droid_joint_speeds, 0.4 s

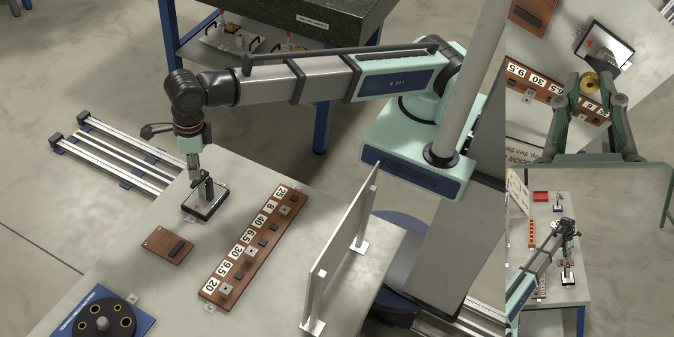R joints -57 103 120 120 0 -102 -160, 418 577 166, 0 1 -100, 61 -79 0, 24. Torso joints 607. Base. Camera -134 1178 1057, 36 -56 -74, -84 -54 -1

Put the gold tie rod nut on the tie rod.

[0.04, 0.00, -0.015, -0.015, -0.01, -0.01, -0.16, 1.00, 0.000, 0.000, 0.000, 0.000]
